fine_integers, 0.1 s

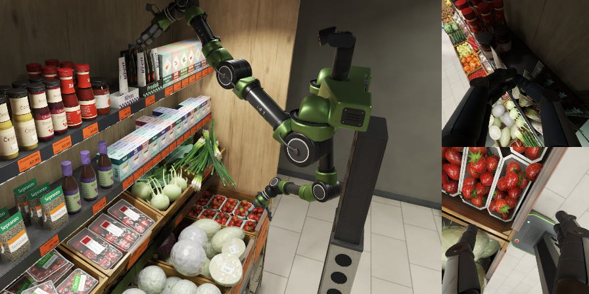R 332 -314 267, 11 -3 -99, -85 -52 -8, 126, tips 0 -75 146, 12 74 147, -12 74 147. L 787 86 1235, 42 64 -64, 79 -61 -10, 0, tips 0 5 145, 12 -6 146, -12 -4 146. Camera -5 1294 1468, 31 -85 -43, -93 -36 5
33207,-31448,26746,-27069,15242,-1744,12610,0,-7484,14559,1151,7361,14675,-1152,7361,14675,78721,8617,123495,-22682,-10468,-9912,0,0,477,14509,1152,-605,14603,-1151,-448,14644

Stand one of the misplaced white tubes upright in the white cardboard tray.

33219,-31463,26736,-27069,15242,-1762,12610,0,-7483,14560,1152,7360,14675,-1151,7360,14675,78690,8478,123048,-22744,-10368,-9935,1773,0,1977,14509,1151,-1905,14603,-1152,-1848,14644
